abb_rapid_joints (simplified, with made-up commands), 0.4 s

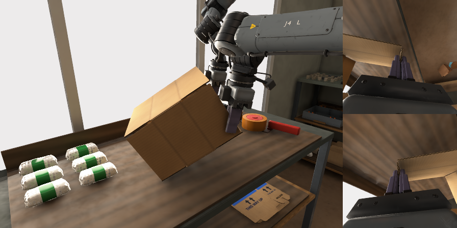R joints 40 39 -86 112 -70 -53 154, 295 -148 1057, 15 -2 -99, 4 100 -1, 7. L joints 21 29 -58 107 -84 -64 141, 306 111 1060, 15 -1 -99, 3 100 -1, 7. Torso joints 764. Base. Camera 512 688 1325, -7 -93 -35, -100 8 -3
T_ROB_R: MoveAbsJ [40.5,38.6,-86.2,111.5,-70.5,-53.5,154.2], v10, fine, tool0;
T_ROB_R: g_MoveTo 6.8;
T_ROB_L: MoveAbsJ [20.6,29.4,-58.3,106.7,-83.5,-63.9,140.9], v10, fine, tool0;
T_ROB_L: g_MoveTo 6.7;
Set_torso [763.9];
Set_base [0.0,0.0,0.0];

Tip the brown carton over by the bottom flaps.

T_ROB_R: MoveAbsJ [50.2,38.5,-88.4,112.0,-79.4,-35.4,159.6], v100, fine, tool0;
T_ROB_R: g_MoveTo 0.0;
T_ROB_L: MoveAbsJ [49.0,30.0,-86.5,108.2,-83.7,-36.6,165.1], v300, fine, tool0;
T_ROB_L: g_MoveTo 0.0;
Set_base [0.0,0.2,0.0];
